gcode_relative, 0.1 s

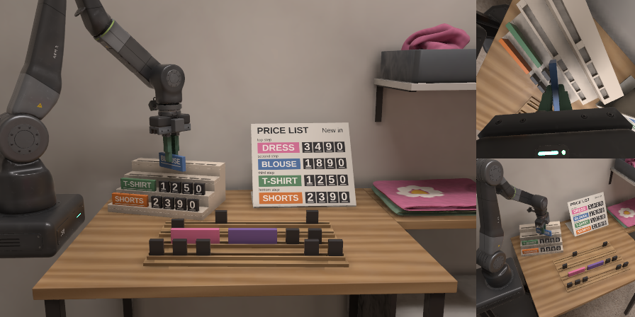R 414 166 953, 1 0 -100, 73 69 1, 11. Base. Camera 572 -1167 1225, 2 98 -20, 100 -3 -1

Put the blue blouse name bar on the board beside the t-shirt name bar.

G91 G1 X-18.9 Y14.9 Z-1.9 A-0.3 B-0.1 C6.6 S0.0
